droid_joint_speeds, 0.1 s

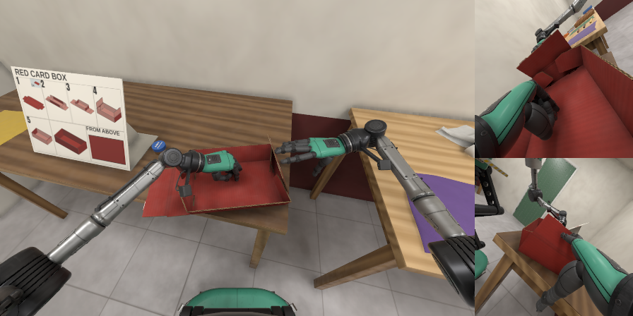R joints 36 36 -19 71 107 -94 -88, 479 -201 856, -6 48 -87, -9 87 49, 96, tips 14 -20 120, 26 141 101, -2 158 95, -18 145 97, -38 124 85. L joints 30 31 -39 96 81 -51 -52, 474 9 814, 10 -37 -92, -25 89 -38, 0, tips 21 -44 80, 17 -51 125, 6 -43 74, -10 -40 66, -22 -39 60. Torso joints 255. Base. Head 0 42. Camera 130 0 1306, 66 0 -75, 0 -100 0

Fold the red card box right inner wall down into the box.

[0.00, 0.00, 0.00, 0.01, 0.00, 0.00, 0.01, 0.00, 0.000, 0.000, 0.000, 0.000, 0.000, 0.000, 0.050, 0.030, -0.020, 0.000, 0.000, 0.000, 0.000, 0.000, 0.000, 0.00, 0.00, 0.00, 0.00, 0.00, 0.00, 0.00, 1.00, 0.000, 0.000, 0.000, 0.010, 0.012, -0.008, 0.000, 0.000, 0.000, 0.000, 0.000, 0.000, 0.000, 0.000, 0.000, 0.000, 0.000, 0.000, 0.00, 0.00, 0.00]
